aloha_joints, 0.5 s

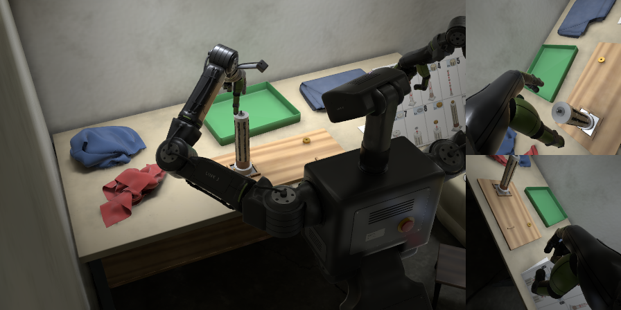R joints 122 83 -71 117 115 -95 10, 319 -316 330, 0 0 -100, 83 56 0, 18, tips 17 23 107, 17 70 108, 7 43 74, -10 40 66, -22 39 59. L joints 92 36 -55 92 78 -92 21, 529 131 289, 0 0 -100, -85 53 0, 95, tips 17 10 124, 22 -103 125, 5 -98 125, -10 -41 66, -21 -39 59. Torso joints 331. Base. Camera -787 631 1180, 74 -27 -62, -37 -93 -4
[1.611, 0.624, -0.964, 1.612, 1.367, -1.604, 0.369, 0.99, 0.017, 0.010, 0.124, 0.022, -0.103, 0.125, 0.005, -0.098, 0.125, -0.010, -0.041, 0.066, -0.021, -0.039, 0.059, 2.127, 1.451, -1.232, 2.050, 2.006, -1.663, 0.178, 0.19, 0.017, 0.023, 0.107, 0.017, 0.070, 0.108, 0.007, 0.043, 0.074, -0.010, 0.040, 0.066, -0.022, 0.039, 0.059, 0.331, 0.000, 0.000, 0.000]

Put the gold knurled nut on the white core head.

[1.633, 0.609, -0.983, 1.617, 1.360, -1.611, 0.418, 0.86, 0.015, 0.001, 0.124, 0.024, -0.094, 0.125, 0.006, -0.094, 0.125, -0.010, -0.041, 0.066, -0.021, -0.039, 0.059, 2.131, 1.445, -1.229, 2.042, 2.009, -1.670, 0.179, 0.19, 0.017, 0.023, 0.107, 0.017, 0.070, 0.108, 0.007, 0.043, 0.074, -0.010, 0.040, 0.066, -0.021, 0.039, 0.059, 0.329, 0.000, 0.000, 0.000]
